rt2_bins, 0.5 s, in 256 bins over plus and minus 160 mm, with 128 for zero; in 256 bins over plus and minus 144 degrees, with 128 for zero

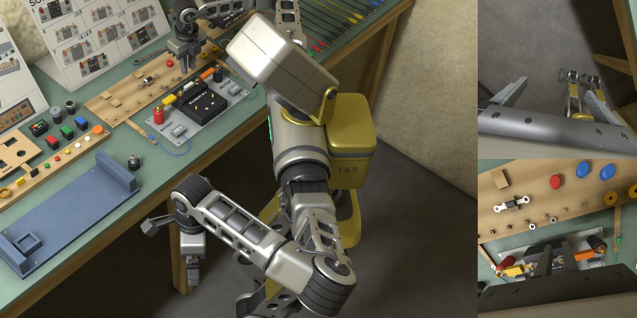R 309 -448 948, 0 1 -100, -74 -67 0, 19. L 293 312 1115, 0 0 -100, 0 -100 0, 110. Base. Camera 277 1031 2279, -6 -64 -76, -100 5 4

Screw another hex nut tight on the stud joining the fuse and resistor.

0 147 108 101 128 128 175 211 128 128 128 128 128 128 0 128 128 128
